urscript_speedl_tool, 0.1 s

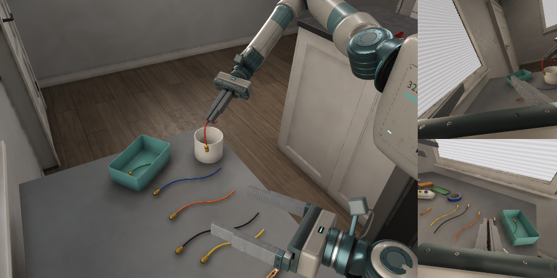R 9 595 842, -54 46 -70, -78 2 62, 3. L 55 475 375, -84 11 53, 54 24 81, 128. Camera 810, 0 63 78, 100 0 0

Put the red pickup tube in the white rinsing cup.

speedl(in_tool([-0.034, 0.076, -0.093, 0.16, 0.65, -0.11]), a=5) # right
rq_move(255) # right
speedl(in_tool([0.000, -0.001, -0.001, 0.00, 0.00, 0.00]), a=5) # left
rq_move(0) # left
